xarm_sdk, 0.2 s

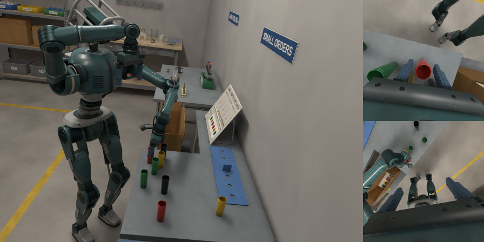R 401 -113 1301, 0 0 -100, 0 -100 0, 110. L 448 8 893, -21 -15 -97, -58 82 0, 52. Base. Camera 1198 -932 1685, -47 76 -44, 81 57 12
right.set_servo_cartesian([400.7, -113.3, 1301.0, -179.9, -0.1, -0.1])
right.set_gripper_position(850)
left.set_servo_cartesian([448.3, 7.8, 892.6, 179.8, -14.9, -144.6])
left.set_gripper_position(400)
base.move(0.0, 0.0, 0.0)

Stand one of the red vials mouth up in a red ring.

left.set_servo_cartesian([448.5, 8.3, 881.8, 180.0, -14.8, -144.6])
left.set_gripper_position(352)
base.move(0.1, -0.2, 0.0)
